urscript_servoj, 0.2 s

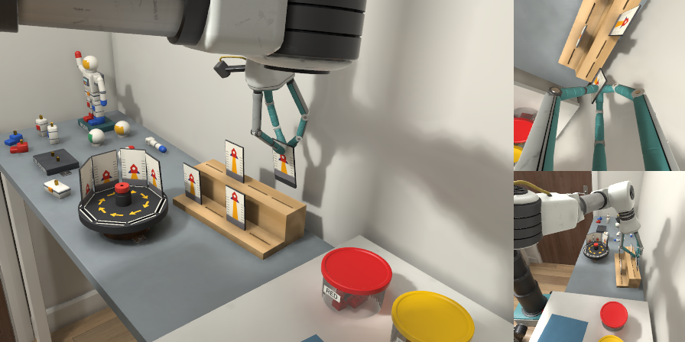R joints 83 30 -97 95 65 -73 70, 698 -90 199, 32 0 -95, 95 -1 32, 0, tips 0 -8 198, 4 3 199, -4 3 199. Torso joints 474. Base. Camera 28 -644 583, 65 61 -45, 69 -72 4
servoj([1.4549, 0.5259, -1.6882, 1.6517, 1.1357, -1.2816, 1.2248])
rq_move(255)
set_thumb([0.000, -0.008, 0.198])
set_index([0.004, 0.003, 0.199])
set_middle([-0.004, 0.003, 0.199])
set_torso([0.474])
set_base([0.000, 0.000, 0.0000])

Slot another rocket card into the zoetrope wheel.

servoj([1.4594, 0.5247, -1.6849, 1.6516, 1.1444, -1.2889, 1.2220])
rq_move(233)
set_thumb([0.000, 0.007, 0.193])
set_index([-0.015, -0.008, 0.189])
set_middle([0.015, -0.009, 0.190])
set_base([0.000, 0.000, 0.0001])
